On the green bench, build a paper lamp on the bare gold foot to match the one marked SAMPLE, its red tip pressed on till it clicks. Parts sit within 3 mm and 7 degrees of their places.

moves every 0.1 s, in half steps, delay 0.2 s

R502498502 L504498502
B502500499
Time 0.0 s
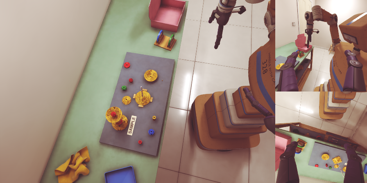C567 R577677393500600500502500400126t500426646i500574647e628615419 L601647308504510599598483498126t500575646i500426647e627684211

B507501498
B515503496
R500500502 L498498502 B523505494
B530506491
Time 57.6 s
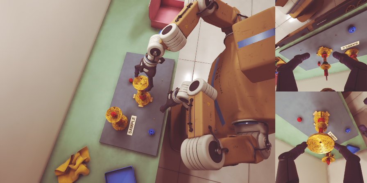C567 R491698342470594482552500415070t500454646i500541647e552636395 L521716324475595519439500421060t500539638i500462638e538637259

R502522504
R504518502
R504518500
R504520500
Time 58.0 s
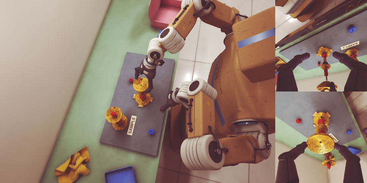C567 R491704343470594482552500415070t500454646i500541647e550639397 L521716324475595519439500421060t500539638i500462638e538637259

R502520502
R502512502
hold
R504498502
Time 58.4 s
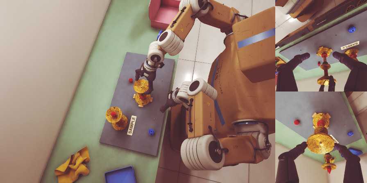C567 R491708343470594482552500415070t500454646i500541647e548640398 L521716324475595519439500421060t500539638i500462638e538637259

hold
hold
hold
R504498502t500506499i500490499
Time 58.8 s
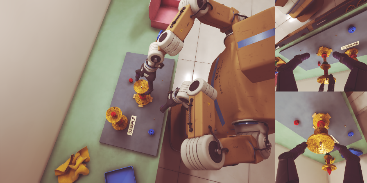C567 R491709343470594482552500415070t500454646i500541647e548641398 L521716324475595519439500421060t500539638i500462638e538637259

R508496504t500501500i500498500
R518494511t500498500i500502500
R531494523t500497500i500504500e507484530
R542502545500504500500t500494500i500508500
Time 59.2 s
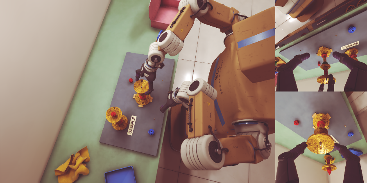C567 R492709343470594482552500415072t500453646i500542647e548640400 L521716324475595519439500421060t500539638i500462638e538637259

R546514566500508500500t500502500i500498500
R543530585500512500500t500508500i500490500
R529542593500516500500t500507500i500496500
R501554590500518500500t500511500i500488500
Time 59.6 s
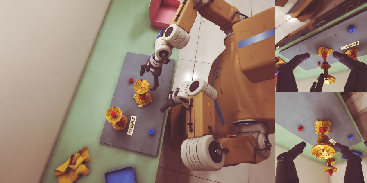C567 R499710351469593482550500413081t500449646i500547647e550638410 L521716324475595519439500421060t500539638i500462638e538637259

R469560573500518500500t500511500i500488500
R436560548500518502500t500511500
R413556525500518502500t500505500i500495500
R404550507500514502500t500505500i500497500e466544453
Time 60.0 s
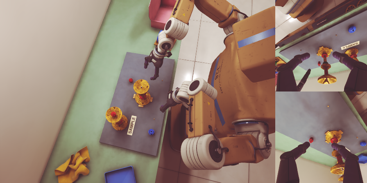C567 R499721369467593486539500408055t500463646i500535647e548644425 L521716325475595519439500421060t500539638i500462638e538637259

R408544497500510502500t500503499i500495499
R428536493t500506499i500490498
R454526492500502504500t500502500i500500499
R480514495i500503500
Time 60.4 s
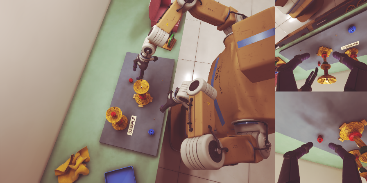C567 R480733372465593489529500404041t500470646i500528647e542653418 L521716325475595519439500421060t500539638i500462638e538637259

R494502498i500505501
Rt500499500
hold
hold
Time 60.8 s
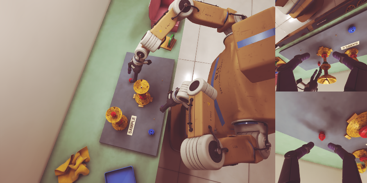C567 R473737371464593489529500404039t500472646i500527646e539657413 L521716325475595519439500421060t500539638i500462638e538637259

hold
R502496498
hold
hold
hold
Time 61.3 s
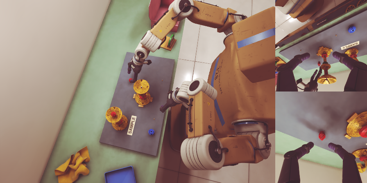C567 R473736371464593489529500404040t500471646i500528647e539657413 L521716325475595519439500421060t500539638i500462638e538637259

R504514498
R502530498
R502540498
R502538500
R504528500
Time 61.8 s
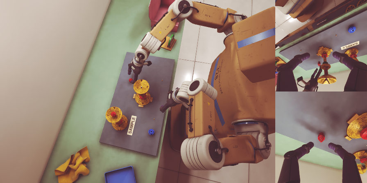C567 R473741371464593489529500404040t500471646i500528647e538661413 L521716324475595519439500421060t500539638i500462638e538637259

R504516500t500505500i500495500
R502508500
R502504500i500495500
Rt500505500i500495500
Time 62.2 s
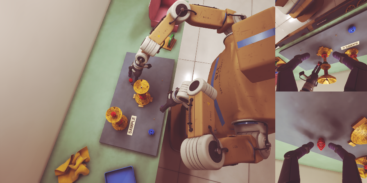C567 R473746370464593489529500404036t500474646i500526647e537664413 L521716325475595519439500421060t500539638i500462638e538637259

Ri500495500
Rt500505500i500495500
Rt500505500i500495500
Rt500505500i500495500
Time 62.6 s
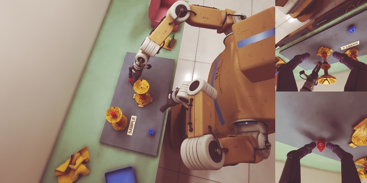C567 R473747370464593489529500404024t500479646i500520647e537664413 L521716325475595519439500421060t500539638i500462638e538637259

Rt500502499i500495498
Rt500507497i500487495
Rt500513494i500479491
R502496500t500515494i500479491
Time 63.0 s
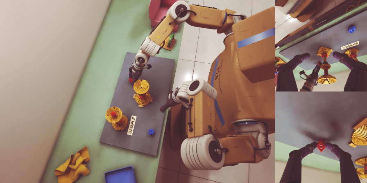C567 R473747370464593489529500404020t500481646i500518647e537664413 L521716325475595519439500421060t500539638i500462638e538637259

R502480500t500515494i500479491
R504460500
R504436500500496500500
R506416498500494498500
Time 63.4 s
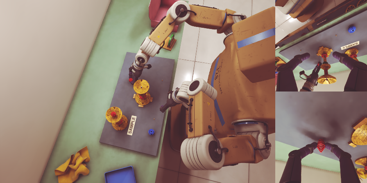C567 R473745370464593489529500404018t500482645i500517646e538662413 L521716325475595519439500421060t500539638i500462638e538637259

R508400492500490498500e520446487
R513392484500486500500e523440481
R517394477500486500500e525444477
R523396469500486500500
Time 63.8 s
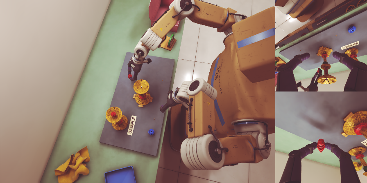C567 R474727369465593487534500406018t500482645i500517646e542650412 L521716325475595519439500421060t500539638i500462638e538637259

R529400461500484500500
R534404453500484500500
R542416441500486498500
R546430432500488498500
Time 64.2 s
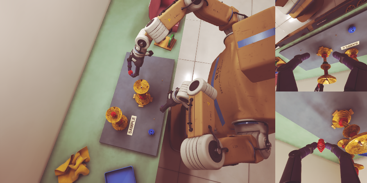C567 R478708363466593484543500410018t500482645i500517646e546642408 L521716325475595519439500421060t500539638i500462638e538637259

R550454428500490500500
R548482434500492500500
R534508453
R519524475
